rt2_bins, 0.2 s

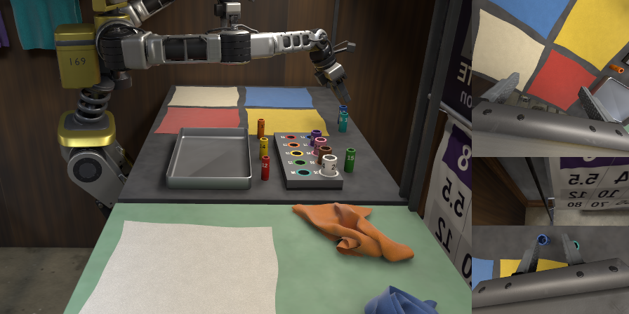R 710 -233 101, 54 -2 -84, -5 -100 0, 41. L 403 7 243, 0 0 -100, 0 -100 0, 110. Base. Camera 15 -1429 507, 25 87 -42, 96 -27 1

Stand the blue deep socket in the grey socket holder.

0 139 140 118 126 124 132 153 128 128 128 128 128 128 0 128 128 128
